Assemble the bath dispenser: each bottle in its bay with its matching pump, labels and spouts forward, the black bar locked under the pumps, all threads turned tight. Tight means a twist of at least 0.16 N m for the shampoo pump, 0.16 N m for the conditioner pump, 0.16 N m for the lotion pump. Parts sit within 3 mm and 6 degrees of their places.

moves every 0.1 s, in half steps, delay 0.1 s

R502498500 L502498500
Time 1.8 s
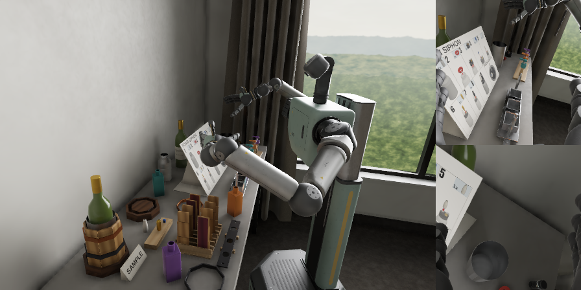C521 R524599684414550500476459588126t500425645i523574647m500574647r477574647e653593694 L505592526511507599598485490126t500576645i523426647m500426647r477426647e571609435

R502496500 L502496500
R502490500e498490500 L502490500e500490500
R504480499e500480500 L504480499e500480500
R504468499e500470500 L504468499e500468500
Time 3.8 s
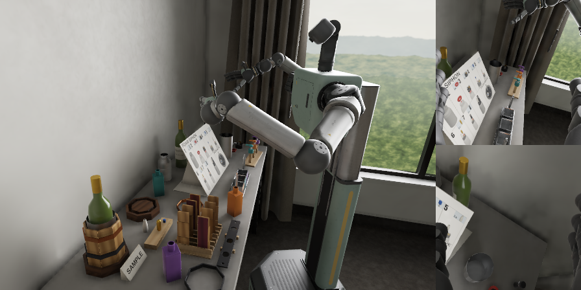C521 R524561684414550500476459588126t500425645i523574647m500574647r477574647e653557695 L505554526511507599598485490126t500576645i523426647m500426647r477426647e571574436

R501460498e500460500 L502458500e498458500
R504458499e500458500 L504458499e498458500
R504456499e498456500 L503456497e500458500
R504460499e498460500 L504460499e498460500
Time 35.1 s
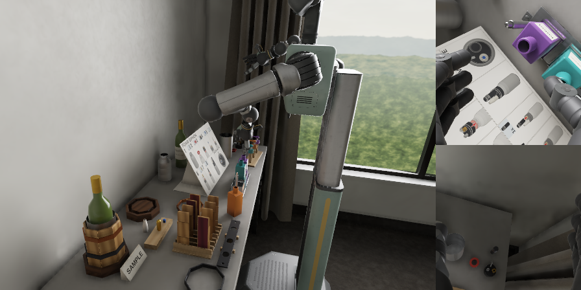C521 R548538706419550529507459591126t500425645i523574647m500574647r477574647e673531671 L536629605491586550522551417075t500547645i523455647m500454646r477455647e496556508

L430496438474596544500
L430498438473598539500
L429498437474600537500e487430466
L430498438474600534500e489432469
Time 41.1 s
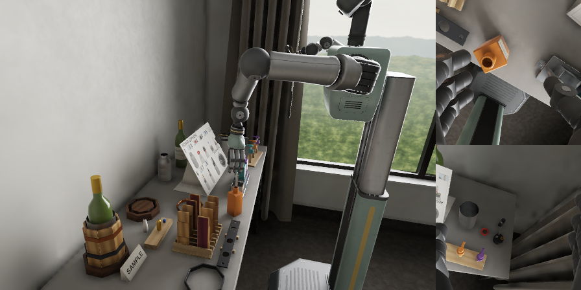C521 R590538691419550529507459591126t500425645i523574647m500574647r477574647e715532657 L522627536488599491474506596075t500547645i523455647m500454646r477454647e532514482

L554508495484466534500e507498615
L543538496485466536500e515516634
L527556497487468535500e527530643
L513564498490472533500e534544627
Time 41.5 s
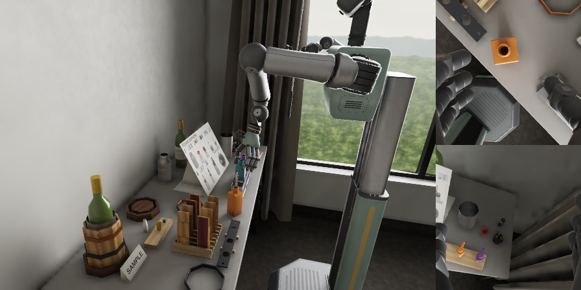C521 R590538691419550529507459591126t500425645i523574647m500574647r477574647e715531657 L533627535469591474449507586075t500547645i523455647m500454646r477454647e533513505

L506558498494478528500e531554594
L503538498498486518500
L503524498498492511500
L502510496
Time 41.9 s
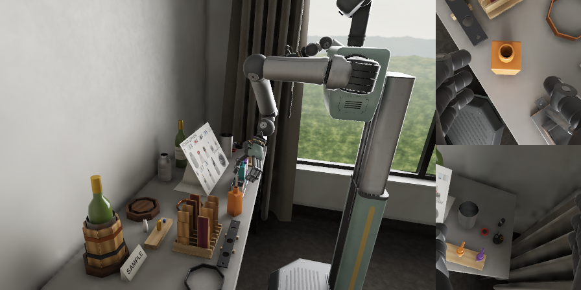C521 R590538691419550529507459591126t500425645i523574647m500574647r477574647e715531657 L534639535457583464435500576075t500547645i523455647m500454646r477454647e539523525

hold
hold
hold
L498508497t500497500i500503500m500504500r500503500
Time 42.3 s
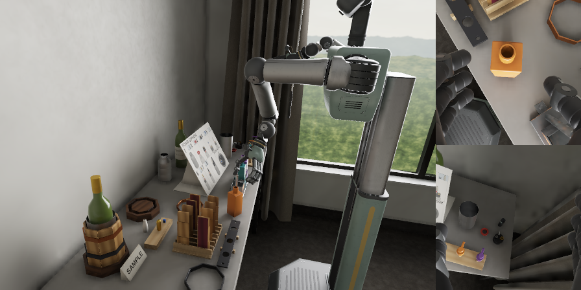C521 R590538691419550529507459591126t500425645i523574647m500574647r477574647e715532657 L534640535456581462434499575075t500547645i523455647m500454646r477454647e540525527

L494520492t500495500i500502500m500503500r500502500
L489540483t500498500i500501500m500501500r500501500
L484552479502500499500t500496500i500503500m500503500r500503500
L480558477t500495500i500505500m500505500r500505500
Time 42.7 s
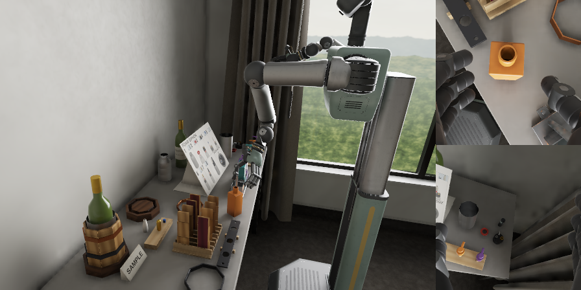C521 R590538691419550529507459591126t500425645i523574647m500574647r477574647e715532657 L532647533456581462434499575070t500544645i523456647m500457646r477456647e540528526

L480558477502500499500e497546478
L482548481t500498500i500501500m500501500r500501500e496546472
L485536481t500492499i500504500m500504500r500504500e497538473
L489522488t500499500i500501500m500501500r500501500e498524482
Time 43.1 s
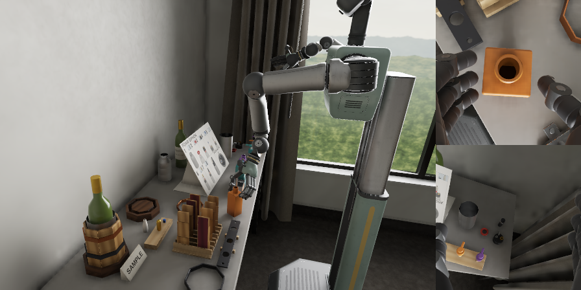C521 R590538691419550529507459591126t500425645i523574647m500574647r477574647e715531657 L527658529457582463433499575063t500541645i523460647m500460646r477460647e539538522

L496510493t500494500i500504500m500504500r500504500e498516487
R503498498 L499504496500500500500t500502500i500501500m500501500r500501500
Lm500500501
Lt500503500i500499500m500499500
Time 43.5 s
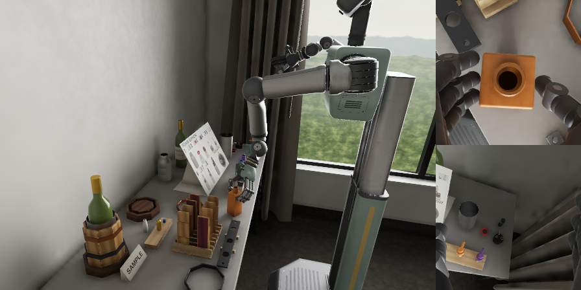C521 R590538691419550529507459591126t500425645i523574647m500574647r477574647e715531657 L526661528457582463434499575057t500538645i523463647m500463647r477463647e539542518

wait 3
Lt500497500i500504500m500504500r500504500
Lt500495500i500505500m500505500r500505500
Li500505500m500505500r500505500
Lt500495500i500505500m500505500r500505500
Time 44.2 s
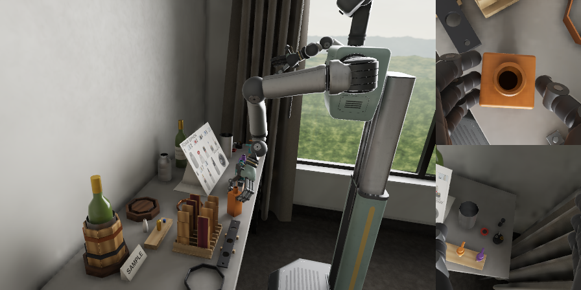C521 R590538691419550529507459591126t500425645i523574647m500574647r477574647e715531657 L526661528457582463434499575054t500537645i523465647m500465647r477466647e539542518

Lt500495500i500505500m500505500r500505500
Lt500495500i500505500
Lt500493499i500503499m500503499r500503499
Lt500485496i500507498m500506498r500507498
L501496497t500481495i500509498m500509498r500509498
L501488497t500483495i500508498m500508498r500508498
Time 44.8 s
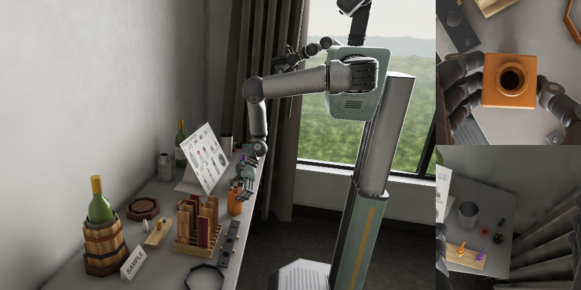C521 R590538691419550529507459591126t500425645i523574647m500574647r477574647e715531657 L526661528457582463434499575046t500533645i523469646m500469646r477470646e539542518

L501474502506494501500t500483496i500509499m500509499r500509499
L502454503512484504500t500484496
L501436509526468507500t500485497
L504426517541448511500m500508498
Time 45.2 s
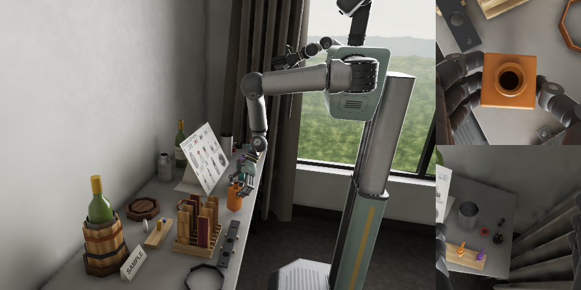C521 R590538691419550529507459591126t500425645i523574647m500574647r477574647e715531657 L527654529458584465428493569045t500532644i523469647m500469647r477470647e537538516

L504420524554430512500t500486497i500508498r500508498
L505418526559418509500t500487497i500507498m500507498r500507498
L503420527557414506500m500506499
L504420528556408501500t500488497i500506499e495460412
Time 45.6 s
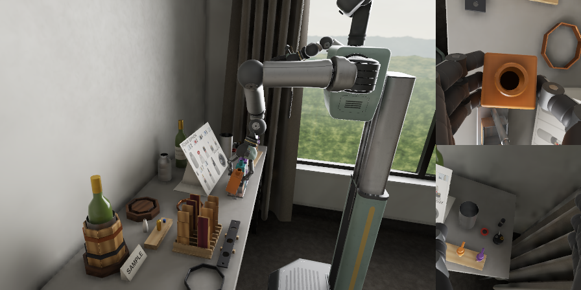C521 R590538691419550529507459591126t500425645i523574647m500574647r477574647e715531656 L527637535467592480406470515045t500532645i523469647m500470646r477470647e532526499

L505430530554408498500e500466421
L506440534552406492500t500487497i500507499
L505456537549404487500m500507499
L505474540546404482500
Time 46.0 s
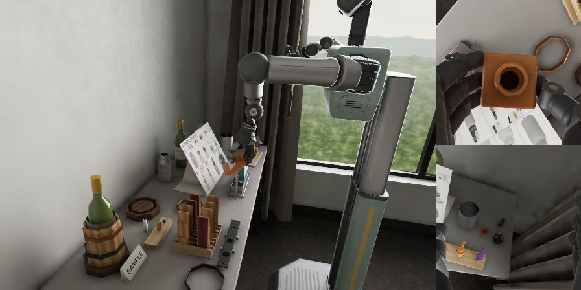C521 R590538691419550529507459591126t500425645i523574647m500574647r477574647e715531656 L529623543478598500421482441045t500532645i523469647m500469646r477470646e532519482

L506490542542404477500
L505498544540404473500e508538461
L507500546537404468500e508540466
L508500545533406463500e510542467
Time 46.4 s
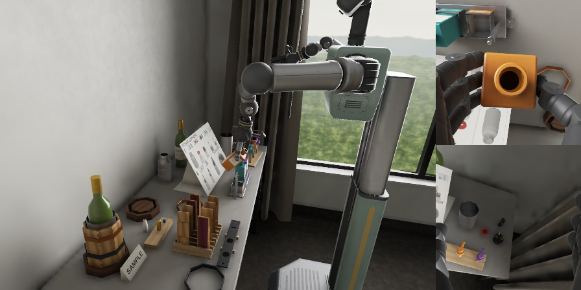C521 R590538691419550529507459591126t500425645i523574647m500574647r477574647e715531656 L530621553490598519480517403045t500532645i523469647m500470647r477470646e533525471

L508500545532406457500e512546471
L508498545530408454500e512546475
L507500543525410450500e513546480
L508502545523410444500e514554486
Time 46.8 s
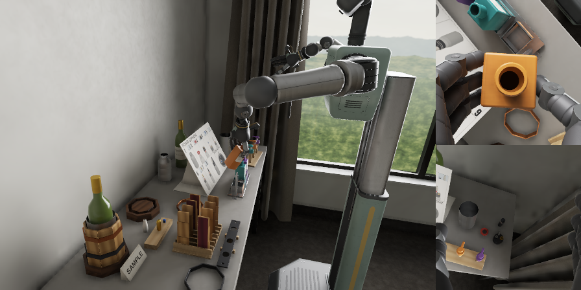C521 R590538691419550529507459591126t500425645i523574647m500574647r477574647e715531656 L531621564502593538552531421045t500532645i523469647m500470647r477470646e535534465

L506506542518418445500e515554490
L506520534515432450500e516554494
L505540526511452462500e516552502
L504566517508470476500e514550507
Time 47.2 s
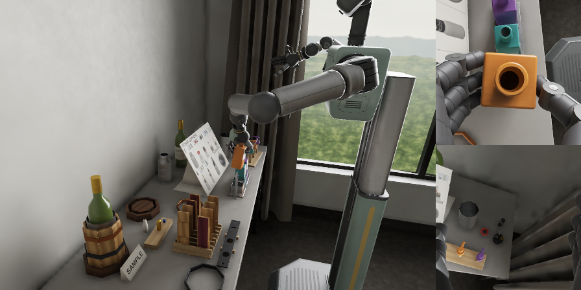C521 R590538691419550529507459591126t500425645i523574647m500574647r477574647e715531656 L532624573512584553594508466045t500532645i523469647m500470647r477470646e538546463

L503580508504486488500
L504584499
L503564498
L502538496
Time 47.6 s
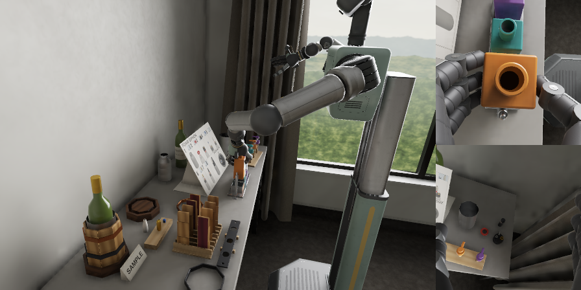C521 R590538691419550529507459591126t500425645i523574647m500574647r477574647e715531656 L532641575514582556597500475045t500532645i523469647m500470647r477470646e541556466

L501518497
L501504497
hold
hold
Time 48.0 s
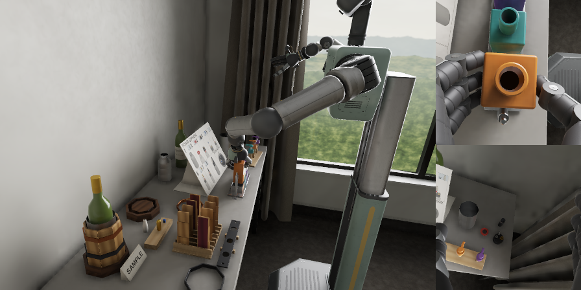C521 R590538691419550529507459591126t500425645i523574647m500574647r477574647e715531656 L532645575514582556597501475045t500532645i523469647m500470647r477470646e542559467

hold
L499500498500498500500
L497504499
L497512499500498500500
L499518498
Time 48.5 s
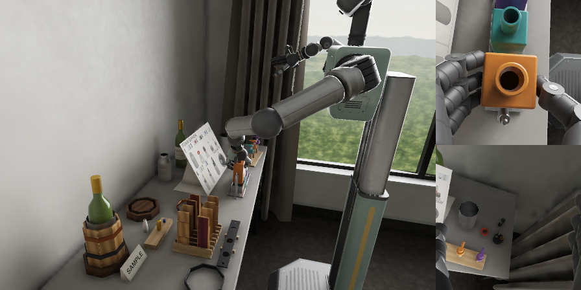C521 R590538691419550529507459591126t500425645i523574647m500574647r477574647e715531656 L532645575513582556597501476045t500532645i523469647m500470647r477470646e542559467

L501524497
L501530497501498502500
L501536497
L503540498e504514514
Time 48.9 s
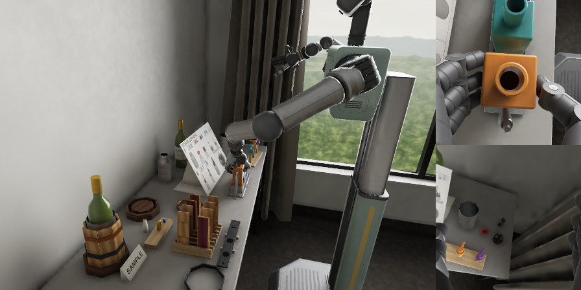C521 R590538691419550529507459591126t500425645i523574647m500574647r477574647e715531656 L531652575512582556597501477045t500532645i523469647m500470647r477470646e543562468

L502530499
L501518497t500490498i500505499m500505499r500505499
L502510496t500497500i500502500m500502500r500502500
L502504496t500501500i500499500m500499500r500499500
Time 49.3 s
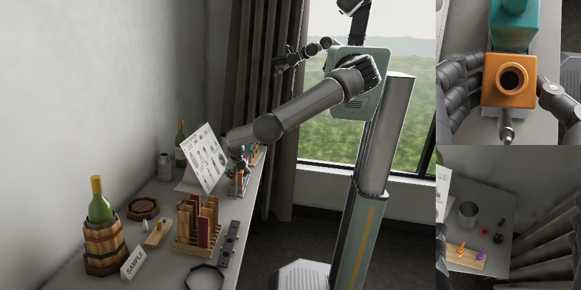C521 R590538691419550529507459591126t500425645i523574647m500574647r477574647e715531656 L531658575512582556597501477046t500533645i523469647m500469647r477470646e544565470

hold
Lt500501500i500499500m500499500r500499500
L502502499i500499500m500499500r500499500
Lt500503500i500497500m500497500r500497500
Lt500507500i500493500m500493500r500493500
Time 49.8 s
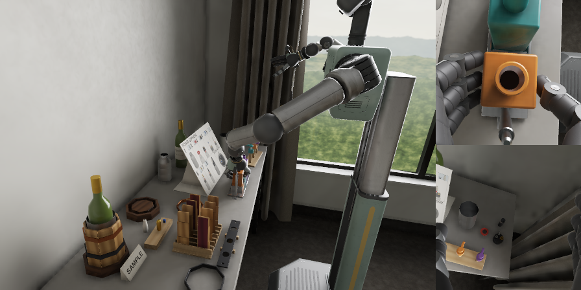C521 R590538691419550529507459591126t500425645i523574647m500574647r477574647e715531656 L531658575512582556597501477049t500534645i523468647m500468647r477468647e545565470

Lt500509500i500492500m500492500r500492500
Lt500507500r500493500
Lt500504500
Lm500498500
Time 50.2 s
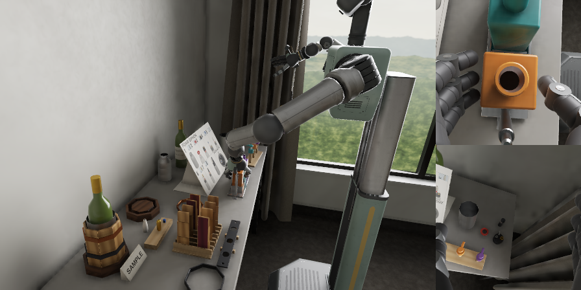C521 R590538691419550529507459591126t500425645i523574647m500574647r477574647e715531656 L531658575512582556597501477063t500541645i523461647m500461647r477461647e545565471

L501496497
L501490494
L500478486499500503500t500499500m500501500r500501500
L498462472498500504500t500496500i500502500m500502500r500502500
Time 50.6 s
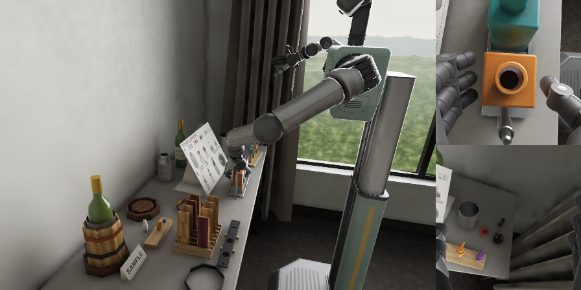C521 R590538691419550529507459591126t500425645i523574647m500574647r477574647e715531656 L531657575512582556597501477066t500543645i523460647m500459647r477459647e545565470

L496448455494498509500t500499500i500500499m500501500r500501500
L495444434489496517500t500496500i500502500m500502500r500502500
L494444415486494522500t500499500i500501500m500501500r500501500e504450430
L494448403482494527500t500500499
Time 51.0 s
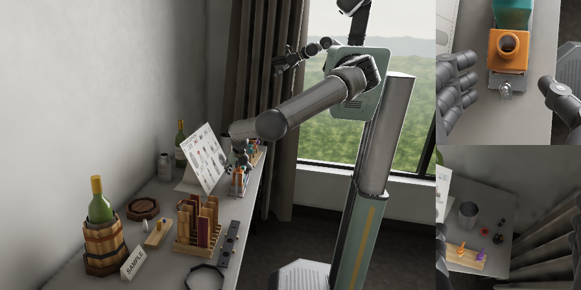C521 R590538691419550529507459591126t500425645i523574647m500574647r477574647e715531656 L530647563503586552597509479062t500540645i523461646m500461647r477461647e545559460

L495454398479494526500t500501500
L494464393479494523500
L491472393482496517500
L491486393482498509500e526464442
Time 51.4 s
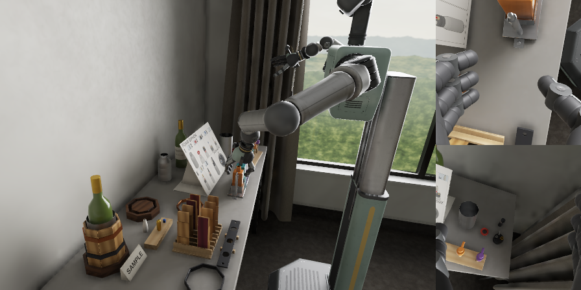C521 R590538691419550529507459591126t500425645i523574647m500574647r477574647e715531656 L528638541485591539595524482062t500541645i523461647m500461647r477461647e548549444

L491492388482498505500e528464445
L491496388482498502500e535470444
L492498390484498501500e538472449
L491500388484498501500e540474452
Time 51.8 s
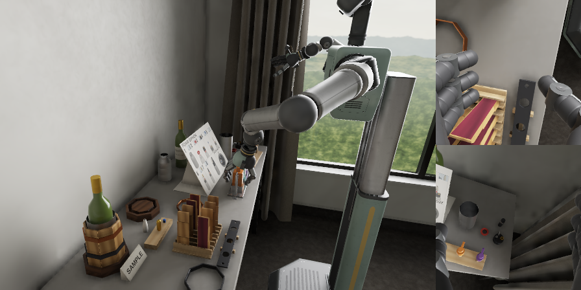C521 R590538691419550529507459591126t500425645i523574647m500574647r477574647e715531657 L526636518481594527595525480062t500541645i523461647m500461647r477461647e555542432

L491500388484498501500e541474454
L491500388484500501500
L491500393484500501500
L492504397484498501500
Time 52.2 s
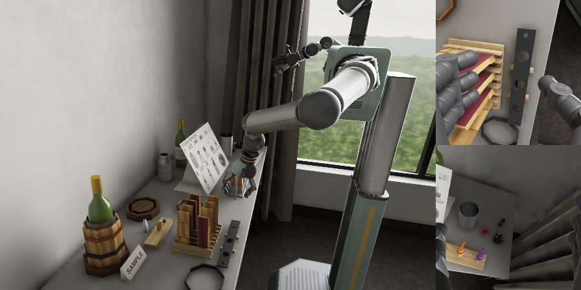C521 R590538691419550529507459591126t500425645i523574647m500574647r477574647e715531657 L523637493479597515595524478062t500541645i523461647m500461647r477461647e565536421

L492516409484498498500
L495538427488498493500
L495562453491500489500
L496584476492500484500
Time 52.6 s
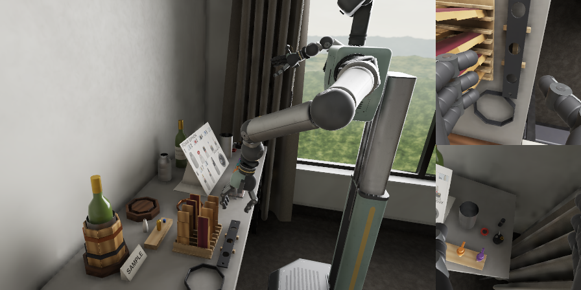C521 R590538690419550529507459591126t500425645i523574647m500574647r477574647e715531657 L522643475482598506596518477062t500541645i523461647m500461647r477461647e571535417

L498592494495500482500e450538548
L498590501495500482500
L498570501496500486500
L503546501497500492500
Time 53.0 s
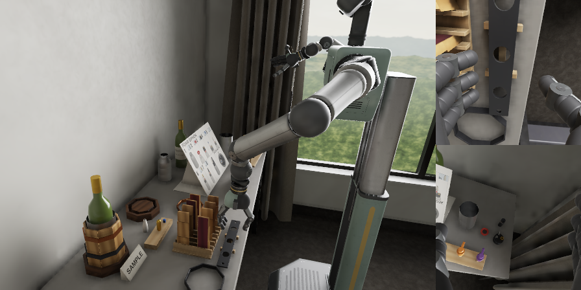C521 R590538691419550529507459591126t500425645i523574647m500574647r477574647e715531657 L521662474496600501597504476062t500541645i523461647m500461647r477461647e561543426

L503522498499500496500
hold
hold
hold
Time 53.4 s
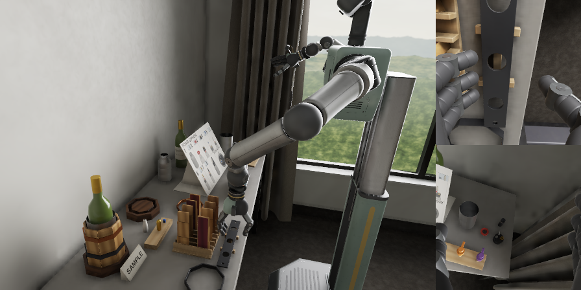C521 R590538691419550529507459591126t500425645i523574647m500574647r477574647e715532656 L521667473499600501597501476062t500541645i523461647m500461647r477461647e559547430

hold
L496506501t500497500i500503500m500503500r500503500
L491514501i500502500m500502500r500502500
L488528503499500503500t500489499i500505500m500505500r500505500
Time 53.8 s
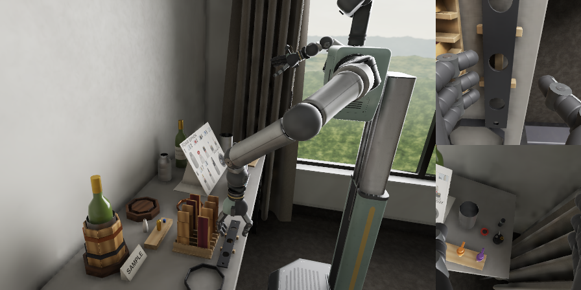C521 R590538691419550529507459591126t500425645i523574647m500574647r477574647e715531657 L520668473499600501597501476061t500540645i523462647m500462647r477462647e558547430

L486538504t500498500i500502500m500502500r500502500
L489540502t500498500
L496536501t500491498i500506499m500506499r500506499
L500524500t500499500i500501500m500502500r500502500
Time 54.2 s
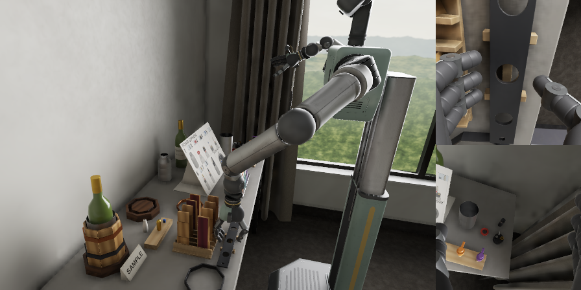C521 R590538691419550529507459591126t500425645i523574647m500574647r477574647e715531657 L517676474498600500597502476053t500535645i523465647m500465647r477464647e556551435

L502514499t500497500i500502500m500502500r500502500
L502504499t500504501i500499500m500499500r500499500
Lr500499500
Li500498500
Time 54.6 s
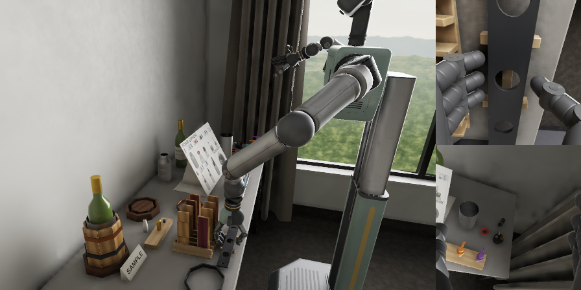C521 R590538691419550529507459591126t500425645i523574647m500574647r477574647e715531657 L517678474498600500597502476049t500533645i523468646m500467646r477467646e556554436

Li500498501
Lt500498500i500500501m500501500r500501500
Lt500495500i500504500m500505500r500505500
Li500505500m500509500
Lt500495500i500505500m500505500r500505500
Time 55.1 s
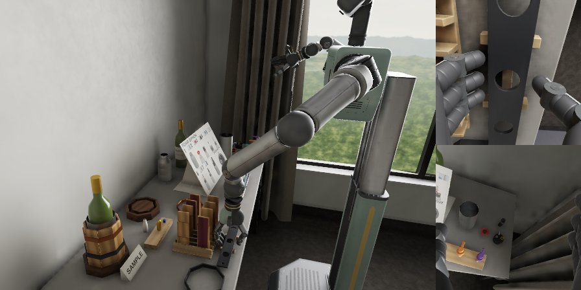C521 R590538691419550529507459591126t500425645i523574647m500574647r477574647e715531657 L517678474498600500597502476048t500534645i523469647m500468646r477468646e556554436

Lt500495500i500505500m500505500r500505500
Lt500495500i500505500m500504500r500505500
Lt500496499i500502500m500502500r500501500
Lt500489497i500505499m500505499r500504499
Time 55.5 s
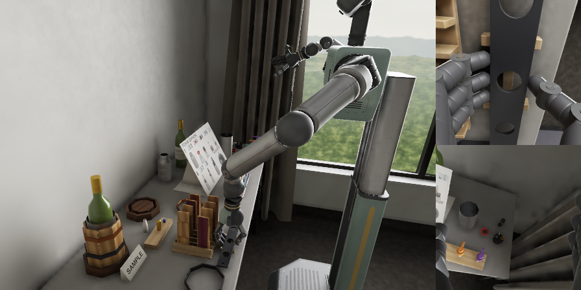C521 R590538691419550529507459591126t500425645i523574647m500574647r477574647e715531657 L517679474498600500597502476038t500529645i523474647m500474647r477474646e556554436

L502498499t500481494i500508498m500509498r500508498
L502492499t500482494i500509497
L502480499i500510498m500510498r500509498
L502458499t500485496
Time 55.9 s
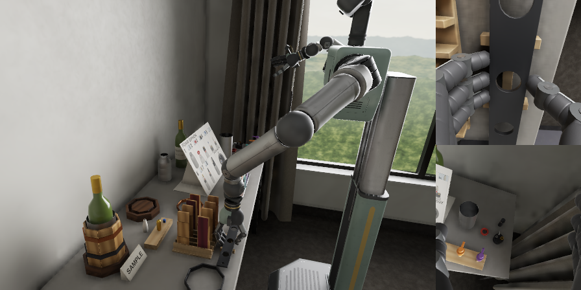C521 R590538691419550529507459591126t500425645i523574647m500574647r477574647e715531657 L517678474498600500597502476035t500527645i523474647m500474647r477474646e556553436

L502436499t500486496i500509498e501464480
L502412499r500508498e506452472
L502396499t500487496i500508498m500508498r500507498e511450469
L502388499e513450470
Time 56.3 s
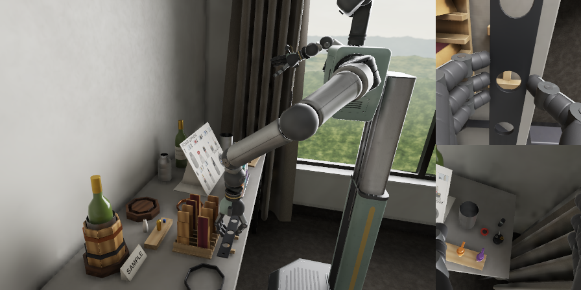C521 R590538691419550529507459591126t500425645i523574647m500574647r477574647e715531656 L517665474498600500597502476035t500527645i523475647m500475647r477474646e557546431

L502388499t500488497e515450471
L501394502i500507498r500506499
L502402511m500507498
L505424533
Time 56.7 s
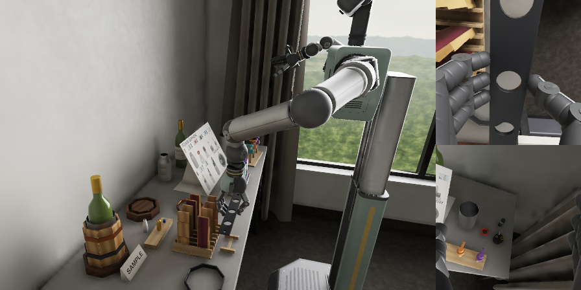C521 R590538691419550529507459591126t500425645i523574647m500574647r477574647e715531657 L518641474497600501597503476035t500527645i523475647m500475647r477474646e561535424

L504446557t500488497
L505468583
L506488599e441502563
L507498605e438496573
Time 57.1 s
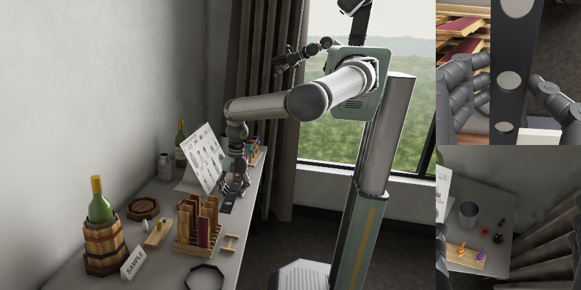C521 R590538690419550529507459591126t500425645i523574647m500574647r477574647e715531657 L518629486498600501597502476035t500528645i523475647m500475647r477474647e557533428

L510498609e437490582
L511498610e440486587
L510498609e446494593
L507496605e455502595
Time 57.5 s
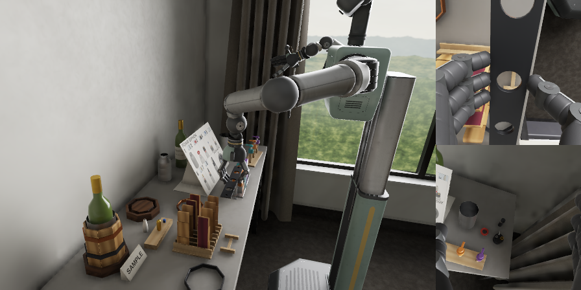C521 R590538691419550529507459591126t500425645i523574647m500574647r477574647e715531657 L520629510498600500597502476035t500528645i523475647m500475647r477474647e543531445

L509498607e461506598
L510498606e466496601
L510498606e471486608
L509498607
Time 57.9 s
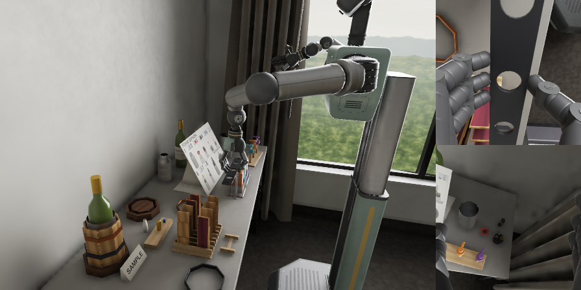C521 R590538691419550529507459591126t500425645i523574647m500574647r477574647e715531656 L522629533499600500597501476035t500528645i523475647m500475647r477474647e535531466

L509500607
L509506604
L509514604
L509522600e511516610
